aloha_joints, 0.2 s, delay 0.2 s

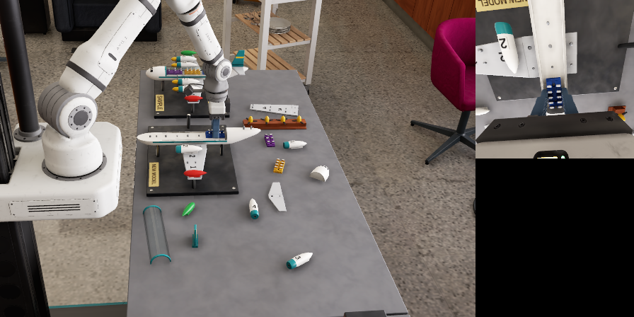R joints -37 41 111 0 28 38, 459 301 107, 0 0 -100, 1 100 0, 27. Torso joints 592. Base. Camera 288 -1293 1073, 13 82 -55, 99 -12 5
[-0.647, 0.720, 1.930, -0.003, 0.492, 0.660, 0.24, 0.592, 0.000, 0.000, 0.000]

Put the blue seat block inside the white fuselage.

[-0.648, 0.742, 1.922, -0.005, 0.479, 0.663, 0.01, 0.592, 0.000, 0.000, 0.000]
